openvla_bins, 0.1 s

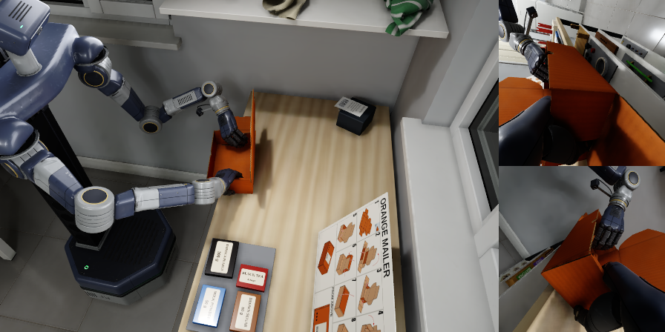R -61 86 1309, 41 50 77, 3 -85 53, 5, tips 14 39 122, 21 58 124, 4 60 124, -12 62 121, -27 65 109. L -35 -90 1456, 65 56 52, 11 -74 66, 0, tips 15 -42 123, 21 -55 125, 4 -54 124, -12 -52 121, -27 -53 109. Base. Camera 1872, -1 -65 -76

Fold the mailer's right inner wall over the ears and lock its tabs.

130 127 128 122 124 133 0 128 129 128 128 128 128 128 128 128 128 128 128 128 128 128 128 126 127 128 124 127 0 128 131 128 128 125 128 128 126 128 128 127 128 128 127 128 128 128 128
